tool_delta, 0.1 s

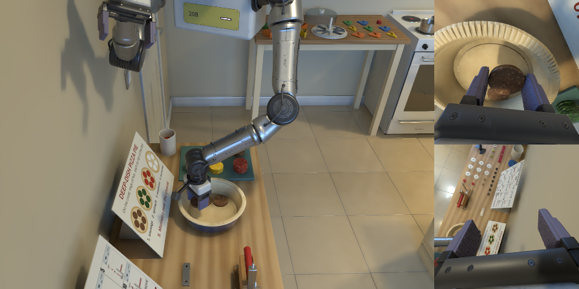R -199 317 828, 4 70 -71, -85 -35 -40, 94. L -59 968 965, 0 100 0, -61 0 79, 55. Base. Camera 1044, 1 60 80, 100 -1 0

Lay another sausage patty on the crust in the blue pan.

R500500500 L500500527500500501499 B500500500
